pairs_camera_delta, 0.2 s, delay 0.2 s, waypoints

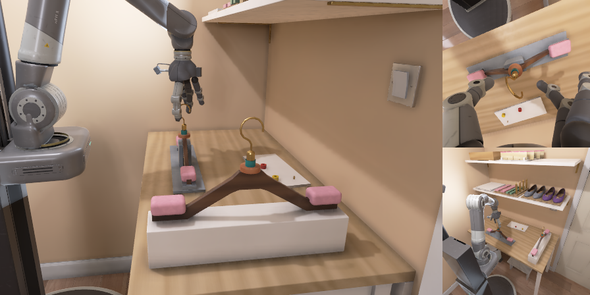R -132 -129 1200, -1 95 32, 22 -31 92, 89, tips 0 -58 176, 30 121 160, 0 54 178, -30 122 160. Base. Camera 470, 2 -95 -32

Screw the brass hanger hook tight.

position x=-24 y=-9 z=+27 rotation rx=+0.1 ry=-24.2 rz=-7.7 grip=+2 thumb thumb_x=+0 thumb_y=+1 thumb_z=+0 index index_x=+0 index_y=+3 index_z=-3 middle middle_x=+0 middle_y=+1 middle_z=+0 ring ring_x=+0 ring_y=+2 ring_z=-2 | base forward=+0 left=+0 turn_left=+0.0
